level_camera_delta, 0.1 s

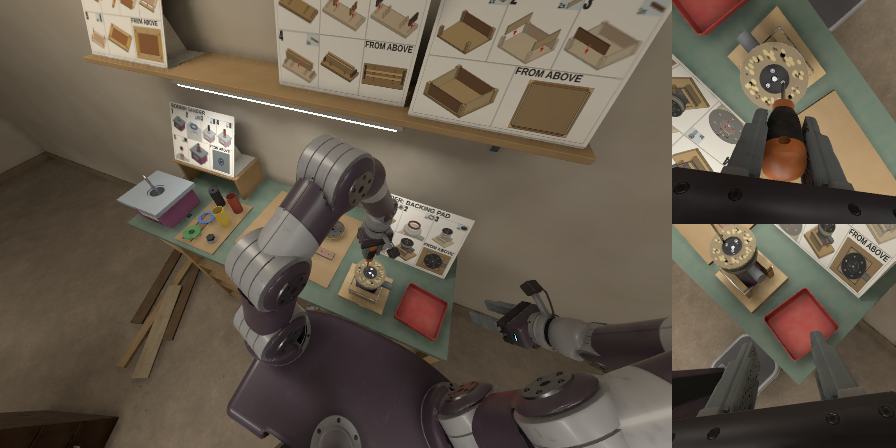R 383 601 171, -29 82 49, 87 1 50, 50. L 115 646 377, 0 100 1, -97 0 -24, 33. Base. Camera 977, 0 80 61, 100 0 0

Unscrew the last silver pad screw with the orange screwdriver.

R500500500 L500500501500557500467 B500500500
